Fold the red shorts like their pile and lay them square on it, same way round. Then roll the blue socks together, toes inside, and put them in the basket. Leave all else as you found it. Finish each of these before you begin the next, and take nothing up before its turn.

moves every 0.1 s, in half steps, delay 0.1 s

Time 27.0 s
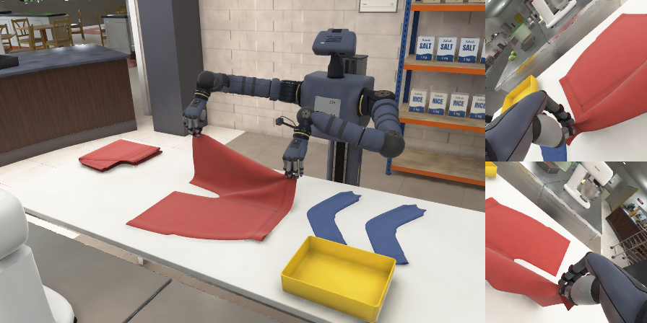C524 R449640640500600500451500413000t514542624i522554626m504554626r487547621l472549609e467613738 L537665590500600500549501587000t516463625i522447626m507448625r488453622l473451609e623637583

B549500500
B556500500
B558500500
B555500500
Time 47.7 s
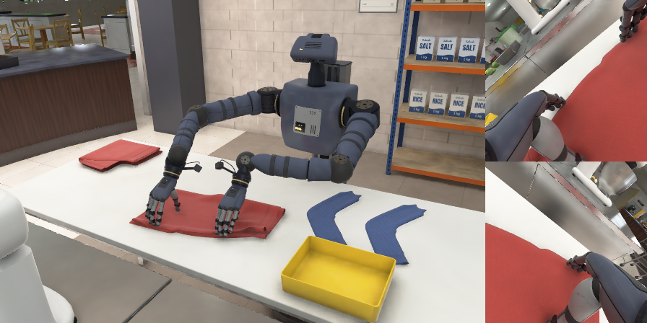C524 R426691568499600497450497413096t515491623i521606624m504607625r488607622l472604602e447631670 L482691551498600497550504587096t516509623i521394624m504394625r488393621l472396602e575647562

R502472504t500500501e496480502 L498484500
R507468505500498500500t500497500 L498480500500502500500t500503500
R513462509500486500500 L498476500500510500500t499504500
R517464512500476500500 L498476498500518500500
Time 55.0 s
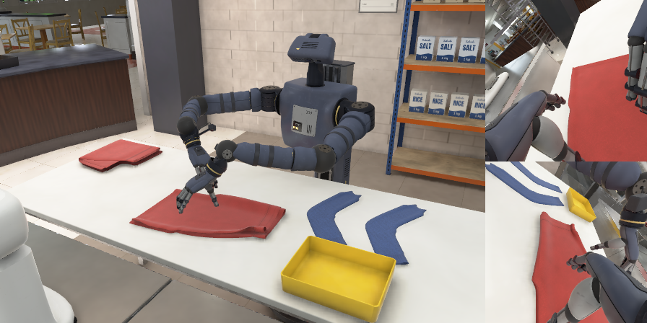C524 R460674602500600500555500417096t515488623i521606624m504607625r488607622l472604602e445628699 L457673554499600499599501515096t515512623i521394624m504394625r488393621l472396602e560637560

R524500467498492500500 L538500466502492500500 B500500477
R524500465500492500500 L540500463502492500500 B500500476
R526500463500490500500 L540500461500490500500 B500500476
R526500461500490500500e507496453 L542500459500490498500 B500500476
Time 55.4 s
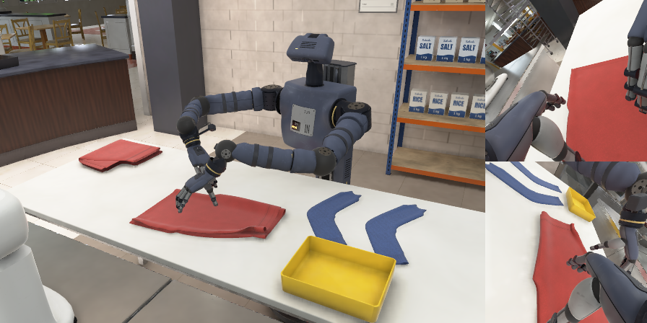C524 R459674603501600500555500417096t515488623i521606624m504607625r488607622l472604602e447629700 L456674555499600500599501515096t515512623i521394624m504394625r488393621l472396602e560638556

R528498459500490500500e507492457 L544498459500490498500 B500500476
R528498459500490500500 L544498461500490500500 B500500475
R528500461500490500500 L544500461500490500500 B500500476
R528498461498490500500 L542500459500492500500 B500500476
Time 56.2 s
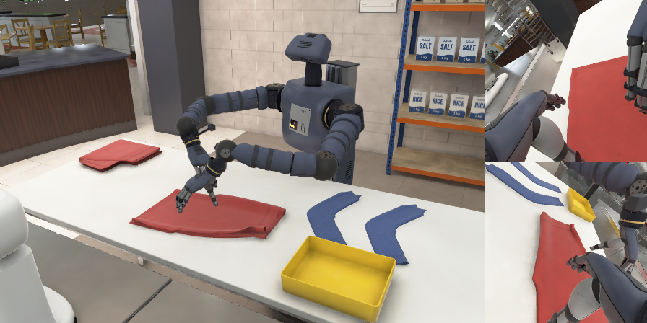C524 R460674602500600500555500417096t515488623i521606624m504607625r488607622l472604602e454629698 L457673554499600499599501515096t515512623i521394624m504394625r488393621l472396602e560639549

R526500463500490500500 L538500464500492500500e538496482 B500500480
R524500465500492500500 L538500464502490498500e536498484 B500500481
R523498467498492500500 L538500466500492498500e533502486 B500500482
R521498470498492500500 L535500468500492500500e535500486 B500500483
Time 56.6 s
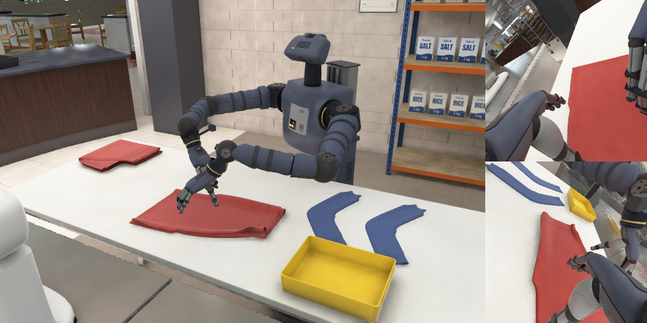C524 R460674601500600500556500417096t515488623i521606624m504607625r488607622l472604602e457629697 L458673553500600499599500515096t515512623i521394624m504394625r488393621l472396602e560639547

R521500471500494500500 L531500470500492500500 B500500485
R521500471500494500500 L529500473500494500500 B500500487
R517500474500494500500 L529500475500494500500 B500500488
R516500478500494500500 L526498477500494500500 B500500490
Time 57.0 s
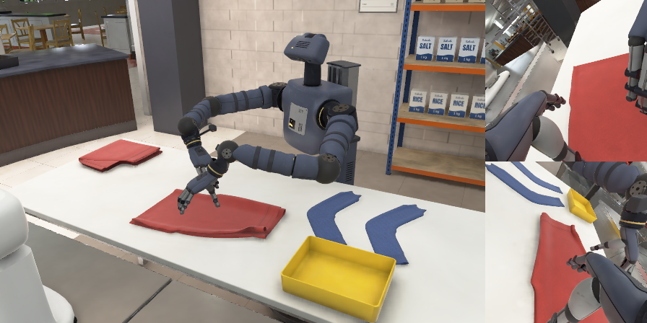C524 R461674600500600500557500418096t515488623i521606624m504607625r488607622l472604602e460629695 L459674552499600499599501517096t515512623i521394624m504394625r488393621l472396602e561639545

R514500480 L522498481500496500500 B500500491
R512500485500496500500 L518500484500496500500 B500500493
R511500487500496500500 L515500486 B500500495
R509498489 L513500489500498498500
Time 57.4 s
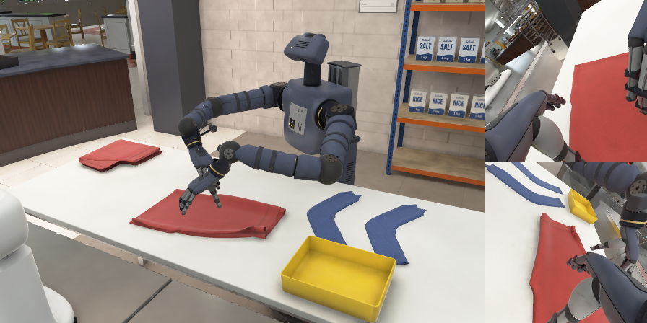C524 R462674599500600500557500418096t515488623i521606624m504607625r488607622l472604602e462630693 L460673551499600499599501517096t515512623i521394624m504394625r488393621l472396602e563639544

R507500489500498500500 L511500491500498498500
R505500491 L509500493500498500500
R504500496500498500500 L506500495
L504500498500498500500
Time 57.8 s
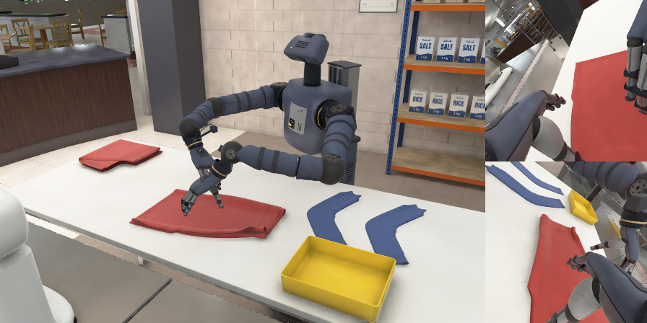C524 R463674597500600500558500419096t515488623i521606624m504607625r488607622l472604602e463630692 L462674550500600499598500518096t515512623i521394624m504394625r488393621l472396602e564639543

hold
L500500500
hold
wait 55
R504502502500496500500t500510501i500491501m500494500r500495500l500496502 L494502501500506500500t500490501i500509501m500506500r500506500l500504502
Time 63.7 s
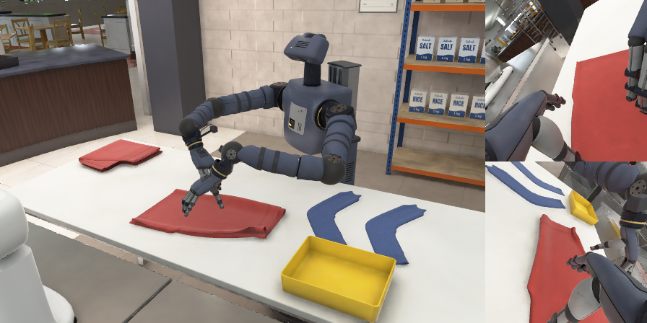C524 R463674597500600500559500419096t515488623i521606624m504607625r488607622l472604602e463630691 L462674549500600499598500519096t515512623i521395624m504394625r488393621l472396603e564639543

R510504501500492500500t500517501i500484501m500487500r500488500l501491505 L486504504500512500500t500483501i500516501m500513500r500513500l501509505
R514508500500490500500t500515501i500485501m500487501 L480504504500518500500t500485501i500515501m500513500r500512500
R514510502500488500500t500506500i500495500m500487500r500489500l500494503 L476506505500522500500t500494500i500505500m500512500r500512500l500506503
R516512502500486500500t500504500i500496500m500495500r500496500l500493503 L472508505500524500500t500496500i500504500m500505500r500505500l500507503
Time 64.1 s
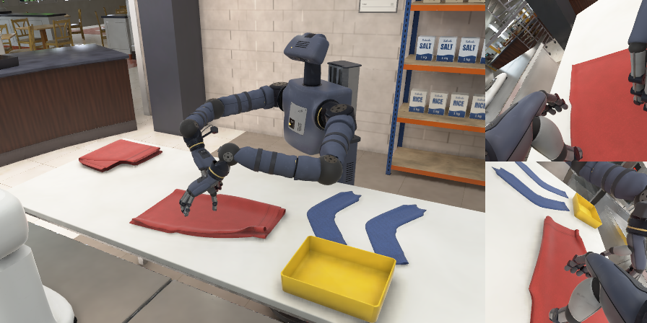C524 R466676598500600500565500424072t516504624i521590625m504590625r488592622l472595607e463631691 L457675550500600499600500504071t515496624i521410625m504410625r488409621l472405607e561639544

R516512502500484500500i500497500m500495500r500496500l500498501 L471510507500526500500m500505500r500505500l500502501
R516516502500482500500t500508500m500500501r500496500l500496501 L470512505500528500500t500492500i500503500m501500500l500504501
R514520502500482500500t499501500m500498500r500498500 L470516505500528500500t500499500i500501500m500502500
R514522502500482500500r500498500 L470518505500530500500
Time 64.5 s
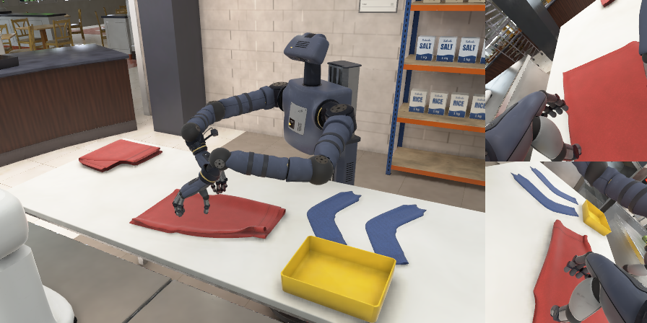C524 R469679598500600500574500432064t515509624i521587625m504589626r488589622l472590609e464633688 L452677551500600500599500486063t515491624i521413625m504411625r488412621l472410609e554641548

R510522503500482500500 L472522505500530500500
R508522501500484500500 L476524505500528502500
R506522501500484500500t500499500 L480526504500528500500
R504520500500484500500 L486524504500526500500
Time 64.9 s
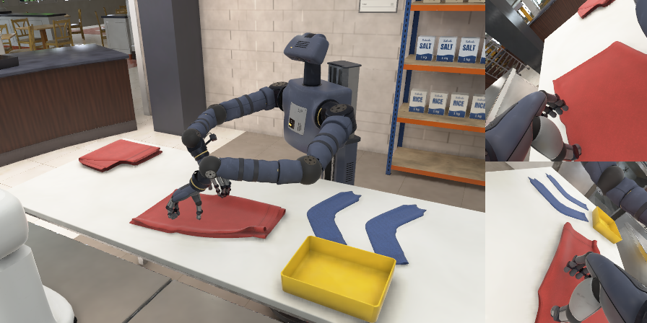C524 R471684598500600500583500444066t515507624i521587625m504588625r488588622l472589609e466636686 L446683552500600500593500462065t515493624i521413625m504413625r488412621l472411609e545643553

R502518500500486500500 L490522503500522500500
R502514500500490500500 L496520500500518500500
R502512502500492500500 L498516500500514500500
L500510500500508500500
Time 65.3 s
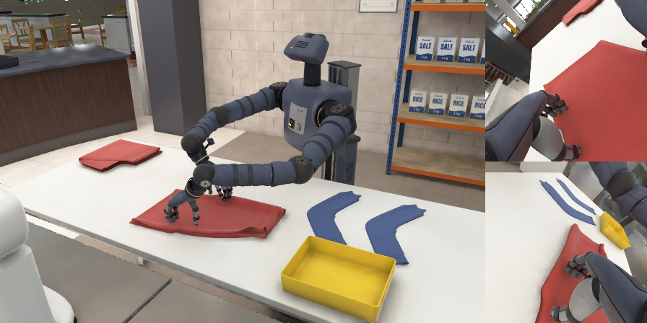C524 R471687598500600500587500450066t515507624i521587625m504588625r488588622l472589609e468638683 L445687553500600500587500451065t515493624i521413625m504413625r488412621l472411609e541644556

R500502500500498500500
hold
hold
R500504500 L502504500
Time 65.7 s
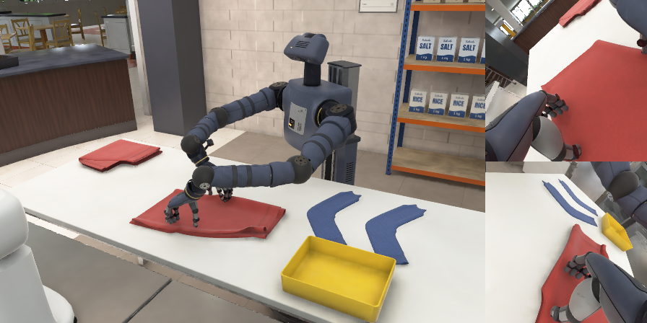C524 R471687598500600500587500451066t515507624i521587625m504588625r488588622l472589609e468638683 L445688553500600500587500450065t515493624i521413625m504413625r488412621l472411609e541644556

R500508500 L500508500
R500512500 L500512498500500502500
R500514500500500498500 L500514500
R500514500 L502514500
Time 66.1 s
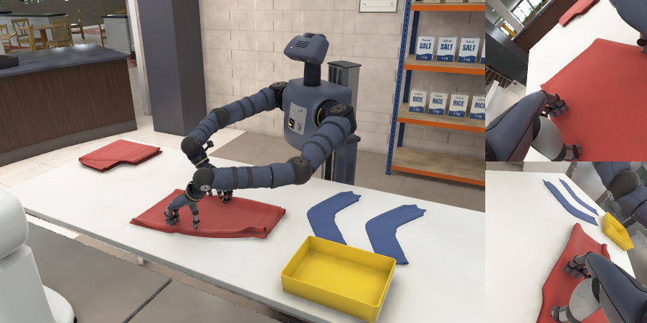C524 R471690598501600500587499451066t515507624i521587625m504588625r488588622l472589609e468640682 L445690553499600500587501451065t515493624i521413625m504413625r488412621l472411609e541645556

R502510500 L500510500
hold
Lt500501500
R498504500 L500504500
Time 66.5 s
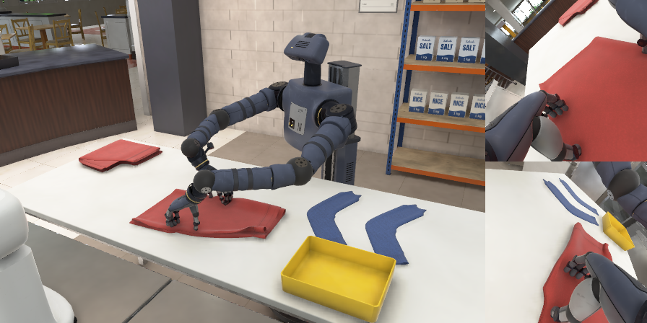C524 R471691598501600500587499451066t515506624i521587625m504587625r488588622l472589609e469640682 L445691553499600500587501451065t515493624i521413625m504413625r488412621l472411609e541646557

Rt501501500
Rt501505500i500496500m500496500r500496500l500494500 Lt500496500i500504500m500504500r500504500l500506500
Rt500506500i500495500m500495500l500493500 Lt500495500i500505500m500505500r500505500l500507500
Ri500495500m500495500r500495500l500494500 Lt500495500i500505500r500505500l500506500
R500502500t500505500i500495500m500495500r500495500l500494500 Lt500495500i500505500m500505500r500505500l500506500
Rt500505500i500495500m500495500r500495500l500493500 Lt500495500i500505500m500505500r500505500l500506500
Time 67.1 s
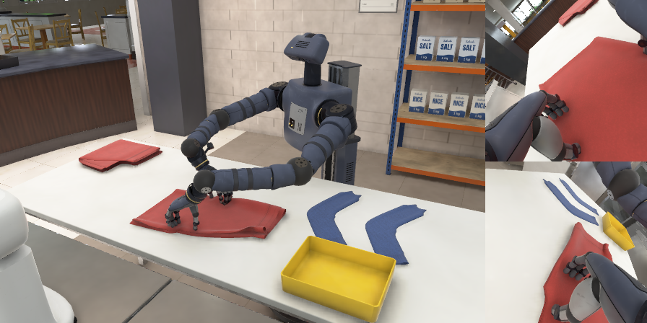C524 R471691598501600500587499451058t515510624i521583625m504583625r488583622l472582609e469640682 L445691553499600500587501451058t515490624i521417625m504417625r488417621l472418609e541646557

Ri500495500m500495500r500495500l500494500 Lt500495500i500505500m500505500r500505500l500506500
Rt500505500i500495500m500495500r500495500l500494500 Lt500495500i500505500m500505500r500505500l500506500
Ri500495500m500495500r500495500l500494500 Lt500495500i500505500m500505500r500505500l500506500
Rt501505500i500495500m500495500r500495500l500494500 Lt500495500i500505500m500505500r500505500l500506500
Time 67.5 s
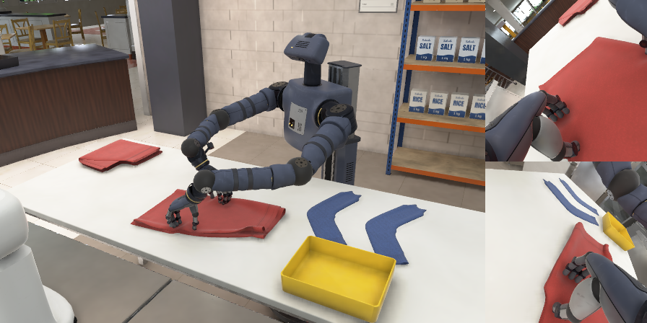C524 R471691598501600500587499451050t514513624i521578626m504578625r488577622l472574609e469640682 L445691553499600500587501451049t515486624i521422625m504422625r488424621l472426609e541646557

Rt501505500i500495500m500495500r500495500l500495500 Lt500495500i500505500m500505500r500505500l500505500
Rt501505500i500494500m500495500r500494500l501495500 Lt500495500i500505500m500505500r500505500l500505500
Rt500505500i500494500m500495500r500494500l501495500 Lt500495500i500505500m500505500r500505500l500505500
Rt500505500i500494500m500495500r500494500l500495500 L500504500500500500500t500495500i500506500m500505500r500505500l500505500
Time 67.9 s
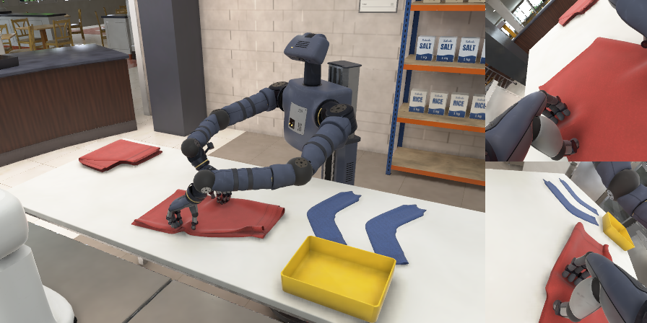C524 R471691598501600500587499451041t515517624i521573626m504572625r488570622l472567609e469640682 L445691553499600500587501451040t515483624i521427626m504428625r488430621l472433609e541646557

Rt500505500i500494500m500495500r500494500l500496500 Lt500494500i500506500m500505500r500505500l501505500
Rt500506500i500493500m500495500r500494500l500496500 Lt500494500i500506500m500505500r500505500l501505500
Rt500506500i500493500m500495500r500494500l500496500 Lt500494500i500507500m500505500r500505500l500505500
Rt501506500i500492499m500495500r500494500l500496500 Lt500494500i500507500m500505500r500505500l500504500
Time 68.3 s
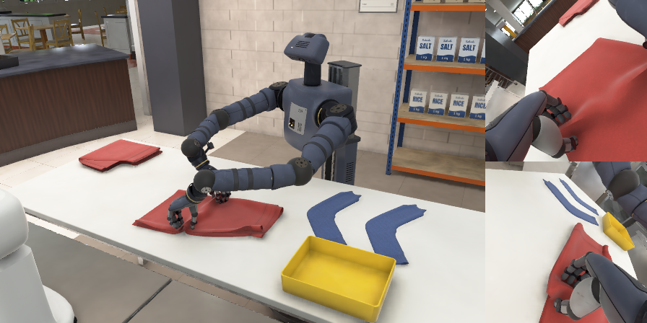C524 R471691598501600500587499451031t514521625i521567626m504566625r488563622l472561609e469640682 L445691553499600501587501451030t515478625i521432626m504433625r488436622l473439609e541646556

Rt501507500i500492499m500495500r500494500l500496500 Lt500493500i500507500m500505500r500505500l500504500
Rt501507500i500492499m500495500r500494499l500496500 Lt500493499i500508499m500505500r500505500l500505500
Rt500507500i500494500m500495500r500494499l500495500 Lt500492499i500509499m500505500r500505500
Rt500508500i500494500m500495500r500494500l500495500 Lt500492499i500508499m500505500r500505500l500505500
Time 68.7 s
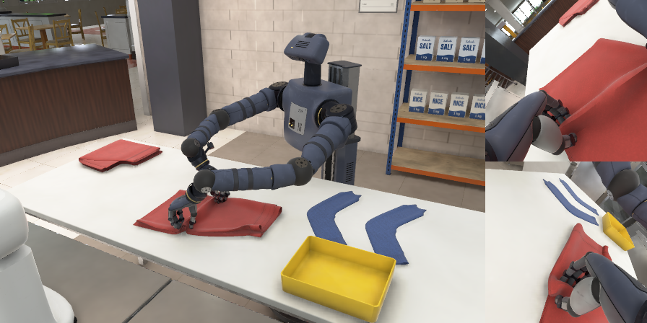C524 R471691598501600500587499451017t515527625i521558626m504560626r488555622l472555609e469640682 L445691553499600501587501451017t515472625i521440626m504440625r488443622l472446609e541646556

Rt500508500i500494500m500494500r500495500l500495500 Li500507499m500505500r500505500l500505500
Rt501510499i500493499m500494499r500494500l500495500 Lt500493500i500508499m500505500r500505500
Rt501505499i500492499m500494500r500494499 Lt500498500i500507499m500506500r500505500
Ri500492498m500493499 L500506498i500508498m500506499r500505500
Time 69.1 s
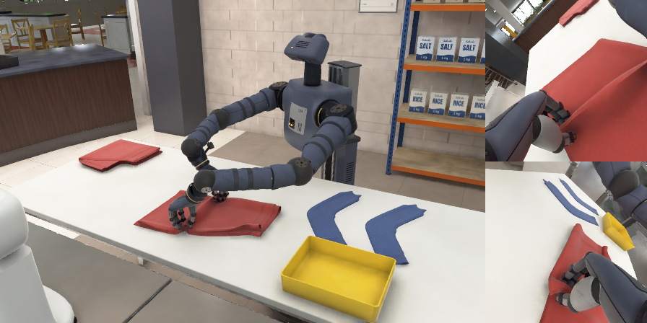C524 R471691598501600500587499451010t514530626i521553626m504555626r487550622l472549609e469640682 L445691553499600501587501451010t515470625i521446626m504445626r488449622l472451609e541646556

Rm500493499 Li500508498m500507499
Rt501508498i499497499m500497499 Lm500507499
Rt502525493i498490496m501495497 Lt502477493i498509496m501505497
Rt505541483i498481491m501491494 Lt504461484i497518491m501509494
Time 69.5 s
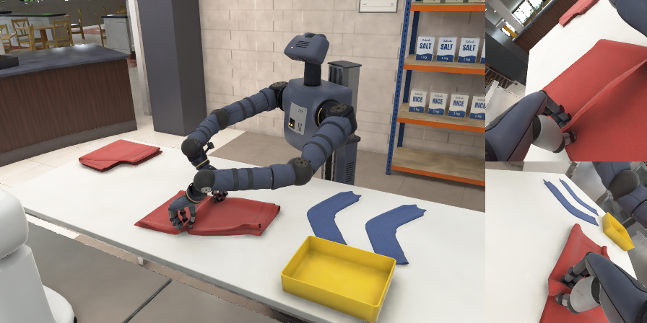C524 R472691598501600500587499451008t514529626i521551626m503552626r487548622l472549609e469640682 L445691553499600501587501451007t515472625i522450626m503450626r488452622l472451609e541646557

Rt507550473i498475486m501487492 Lt507450474i497524487m502512492
Rr501494497
Ri498474487
Li497527486
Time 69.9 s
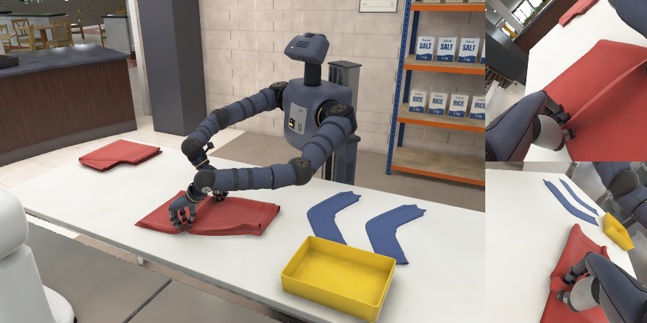C524 R471690598501600499587499451004t515533625i521551626m508552626r487548622l472549609e469640682 L445690553499600501587501450002t516466625i521448626m501450625r488452622l472451609e541646556

Rr502494497 Lt506455474m504513493
Rm497486493 Lt506454474
Lm504514493
Rt507548474 Li497527486
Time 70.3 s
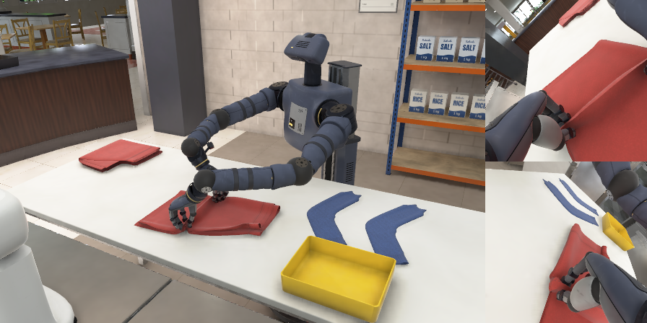C524 R471690598501600499587499451003t514532625i521550626m504552626r488547622l472549609e469640682 L445690553499600501587501450002t516466625i521448626m502450626r488452622l472451609e541646556

Rt507548473i497474486m503486492
Rt507549473m504486493 Li496528485
hold
Ri497474486
L500508498
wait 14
R496498502 L500500498
R498490502e494486505 L500492498
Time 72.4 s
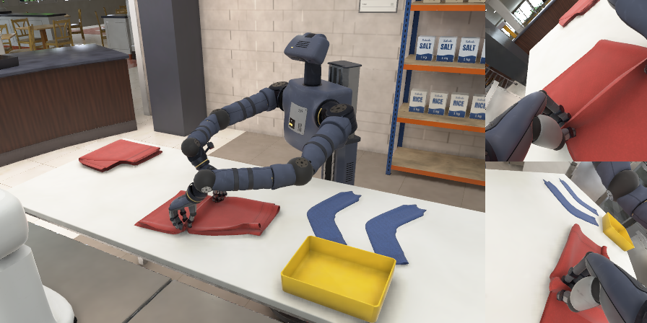C524 R471690598501600500587499451003t514532625i521550626m501550626r488546621l472549609e468640682 L445690553499600501587501450002t517466625i522448626m503450626r488452622l472451609e541646556

R498482500 L500482498
R500474500 L500472500
R500466500 L500466500e495478494
R500464502 L500464500
